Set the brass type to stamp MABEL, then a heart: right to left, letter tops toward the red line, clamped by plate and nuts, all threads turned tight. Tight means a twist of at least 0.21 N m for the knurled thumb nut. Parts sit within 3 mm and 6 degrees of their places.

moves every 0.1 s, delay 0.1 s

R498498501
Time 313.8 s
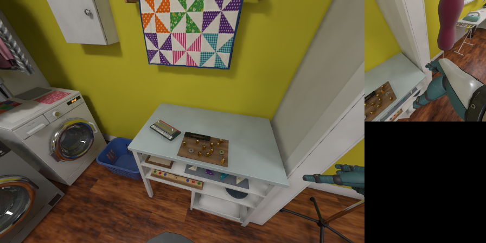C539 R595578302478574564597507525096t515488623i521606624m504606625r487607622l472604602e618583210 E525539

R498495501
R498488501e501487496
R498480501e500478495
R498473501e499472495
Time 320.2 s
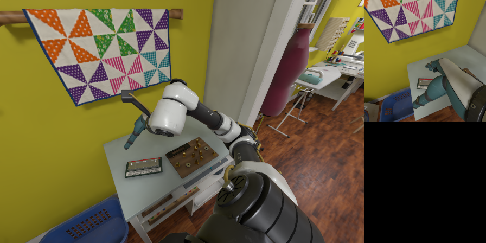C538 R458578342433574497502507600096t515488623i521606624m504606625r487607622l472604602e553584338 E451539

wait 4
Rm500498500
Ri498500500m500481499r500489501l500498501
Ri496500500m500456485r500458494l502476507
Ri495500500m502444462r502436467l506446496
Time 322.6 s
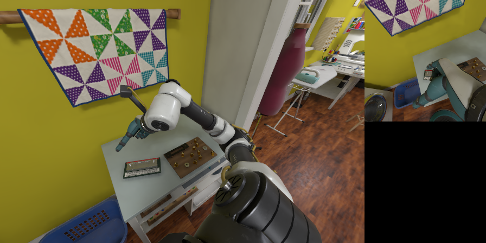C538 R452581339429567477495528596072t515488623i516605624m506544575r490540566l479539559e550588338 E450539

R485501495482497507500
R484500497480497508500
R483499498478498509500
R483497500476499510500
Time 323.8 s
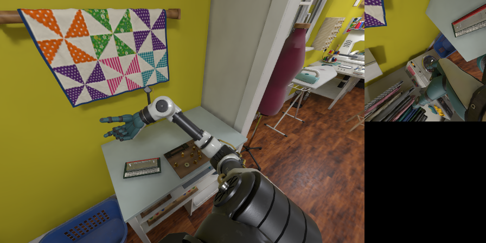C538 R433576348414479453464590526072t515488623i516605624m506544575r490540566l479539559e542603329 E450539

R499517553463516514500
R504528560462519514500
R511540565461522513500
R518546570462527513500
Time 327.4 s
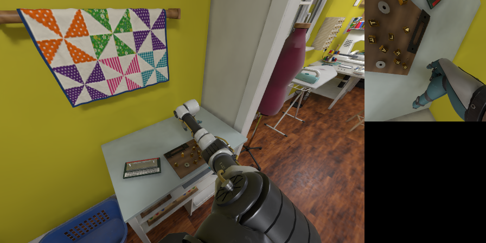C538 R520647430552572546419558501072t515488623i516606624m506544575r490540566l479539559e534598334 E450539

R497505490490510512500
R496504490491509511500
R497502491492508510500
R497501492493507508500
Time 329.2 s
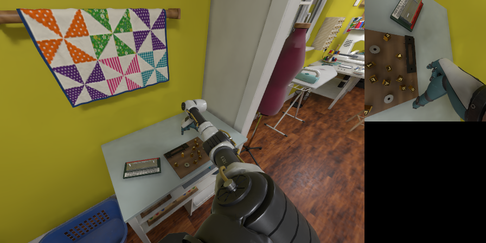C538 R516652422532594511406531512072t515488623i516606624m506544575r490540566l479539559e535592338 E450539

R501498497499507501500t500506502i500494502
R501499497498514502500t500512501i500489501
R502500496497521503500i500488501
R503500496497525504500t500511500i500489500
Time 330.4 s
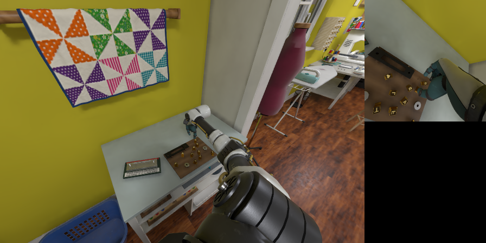C538 R518656418510598481450522584023t515521625i516573626m506544575r490540566l479539559e549597331 E450539

R503501495501529505500t500503499i500496499m500500499r500501500l500501500
R503502494502530505500t501514497i501489497m500500498r500501498l500500499
R503502494502530505500t499496501i499508502m500500502r500500501l500500501
R503503494503530505500t499495502i499507502
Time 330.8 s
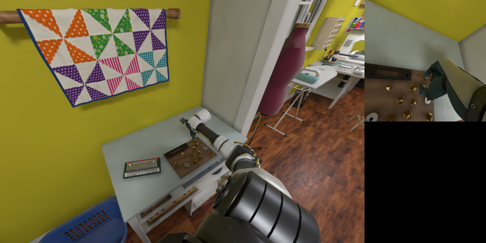C538 R519657417495598482487517598008t516530622i516562623m506544573r490541565l479539559e555600327 E450539

R503502494503530505500
R503503494504530505500
R502502494504530504500
R502502493504530503500
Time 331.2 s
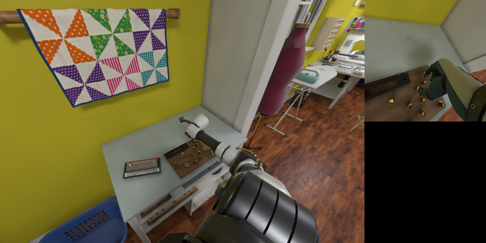C538 R520659415483598490523513596020t515523625i515570625m506544575r490540566l478539559e558603322 E450539

R502502494505530503500
R501503494505529502500
R501502494505529502500
R501502494505529501500
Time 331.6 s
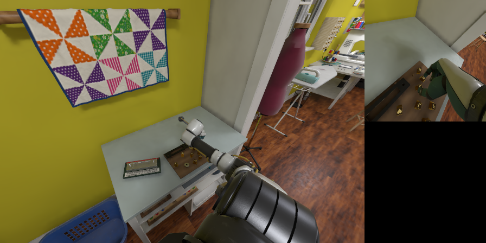C538 R521660414478597505560509579020t515522625i515571625m506544575r490540566l478539559e555608319 E450539

R501502494506529500500
R500503493506530500500
R500503494505530499500
R500503494505529499500
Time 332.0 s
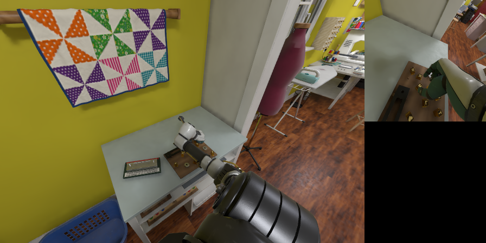C538 R522662412483596521587505548020t515522625i515571625m506544575r490540566l478539559e545613317 E450539

R499504494505528498500
R499506495505526498500
R499512497503518498500
R500517498501509499500
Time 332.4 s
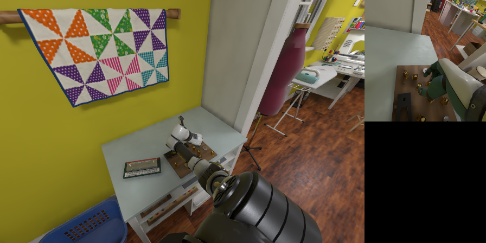C538 R522665411497594533600501507020t515522625i515571625m506544575r490540566l478539559e531615318 E450539

R500513498
hold
hold
hold
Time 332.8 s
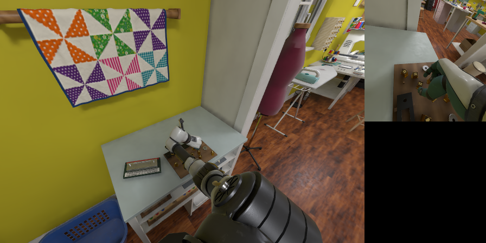C538 R522670410499594534600500502020t515522625i515571625m506544575r490540566l478539559e526615318 E450539

hold
hold
R500498500
R500498501
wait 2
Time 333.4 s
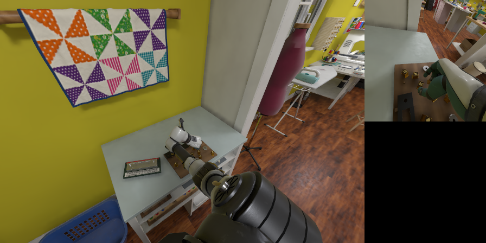C538 R522670411499594534600500502020t515522625i515571625m506544575r490540566l478539559e526614319 E450539

hold
R501507499t501507500i500495500
R501515499501501500500
R501518499t500507500i500495500
R500514500t500506500i500495500
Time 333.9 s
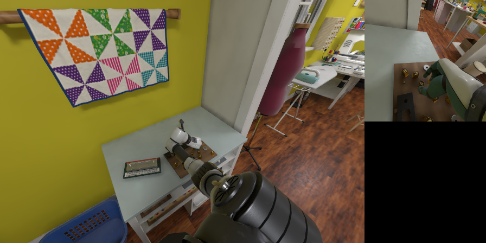C538 R522672411499594534600500502016t515525625i515569626m506544575r490540566l478539559e524614319 E450539

R500509500t500505500i500495500
R500505499t500505500i500494500
R500502498t500500499i501494500
Rt500504499i501496499m500500499
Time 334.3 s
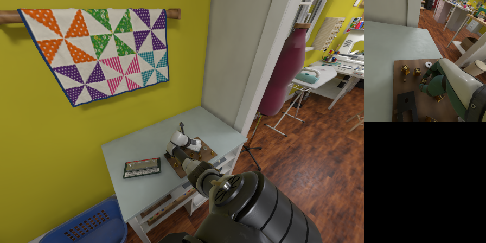C538 R523678412500594534600500501006t515532625i515563626m506544575r490540566l478539559e521614320 E450539

Rt500509497i501493497m500500498r500500498l501500499
Rt500514496i501490496m500500497r500500497l501500497
Ri501489496m500500497
R500496499t501512496m500500497r500500497
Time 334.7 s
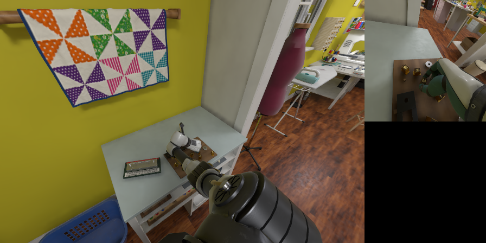C538 R523678411499594534600500501005t515533624i516561625m506544573r490541565l479539558e521614320 E450539

R500486498m500500497r500500497l501500498
R498475498500498500500m500500497l500500498
R488468494500491499500m500500497r500500497l500500498
R477468488500483499500m500500497l500500498
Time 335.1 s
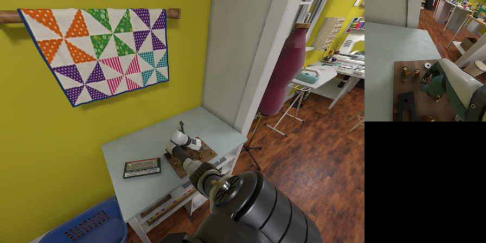C538 R522674411499594534600500502005t515533624i515561625m506544569r490540561l479540555e524614319 E450539

R467477483501476499500
R461487481501473499500m500500497r500501497l500501498
R460494481501472498500
R459496482501472499500
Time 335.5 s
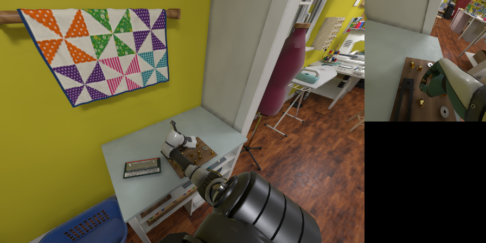C538 R509665406490594533595498532005t515533624i515561625m507544566r490540559l479540553e530620311 E450539

R459496482501471499500m500501498r500501499l500501499
R460496483501471499500
R460496482501471499500
R460496482501471500500m500500499r499501499l500501499
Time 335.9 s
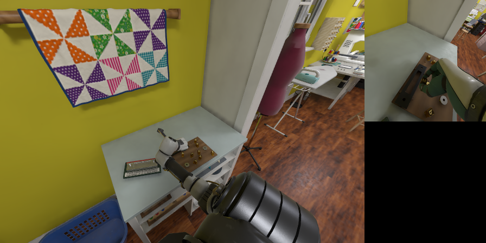C538 R492664399480594528574496567005t515533624i515561625m507545564r490542557l478541552e530625302 E450539

R459496482501471500500
R459496482501471500500
R459496482502472500500
R459496482502472500500
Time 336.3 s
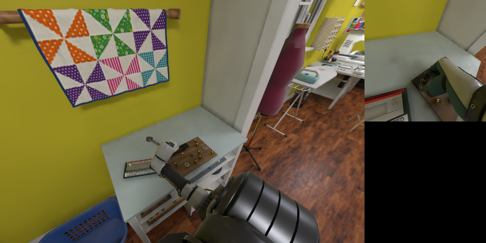C538 R475663391471594519541495591005t515533624i515561625m507545563r490542556l478542551e529627296 E450539

R458496483502471500500
R460496484501472500500
R464504485501475500500
R471512487501480500500
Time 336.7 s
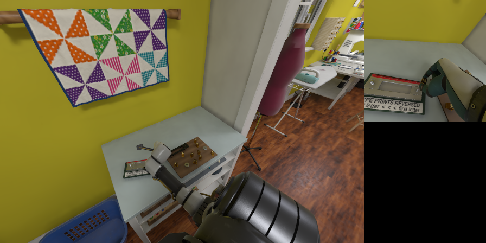C538 R458662384466594508502492600005t515533624i515561625m507545563r490542556l478542551e524628293 E450539

R483518492501488501500
R493518496500495501500
R500512499
hold
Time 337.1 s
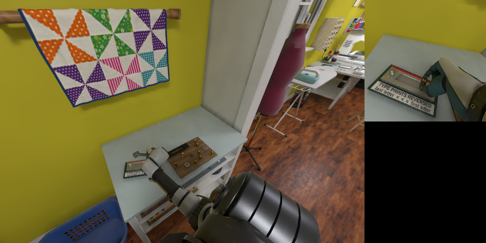C538 R450669381465593502482491598005t515533624i515561625m507545563r490542556l478542551e521628292 E450539

hold
hold
R501500499
R501501500501500499500
R501502500
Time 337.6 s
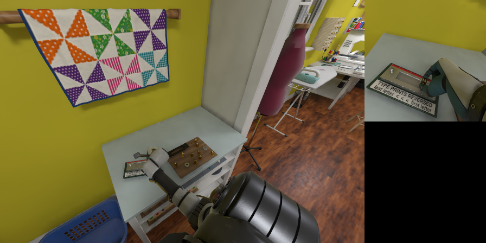C538 R450670381464593502482491598005t515533624i515561625m507545563r490542556l478542551e521628292 E450539

R500502499
R501502497
R501501496
R501500497499501500500
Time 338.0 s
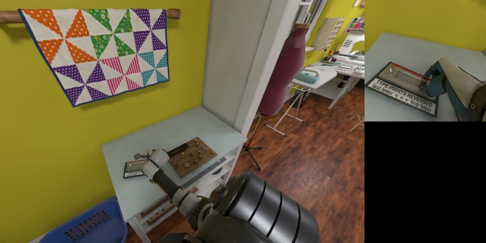C538 R451672381465594502482491598005t515533624i515561625m507545563r490542556l478542551e521628292 E450539

R501499497498501500500
R501500499496500499500
R501500501494500498500
R501500502494500499500t501510498i502487496r500501500
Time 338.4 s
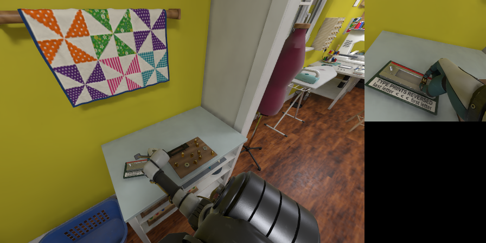C538 R451673380466594500483494598005t515534624i515562625m507545563r490542556l478542551e521628292 E450539

R501499501
R501499500
R501499500499500499500
hold
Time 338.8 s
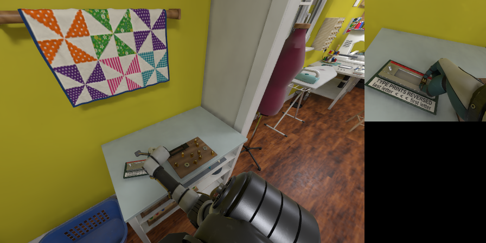C538 R452673381466594495483499599005t516533625i515561625m507545563r490543556l478542551e521627295 E450539

hold
hold
Rt500506498i501494498
R501498499t499500500i500501500
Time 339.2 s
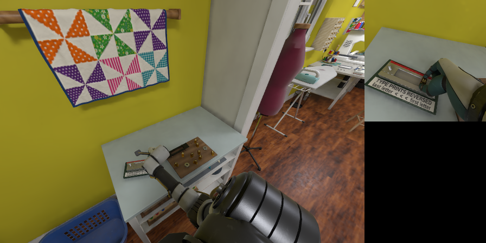C538 R452673381467594494483500599005t516533625i515561625m507545563r490543556l478542551e521627295 E450539

R501497499t500498500i500502500
R500495499t500496500i500504500
R500485499t500489500i500509500m500500502r500499502l500499501
R503474500501500499500t500491500m500497504r500500504l501498505
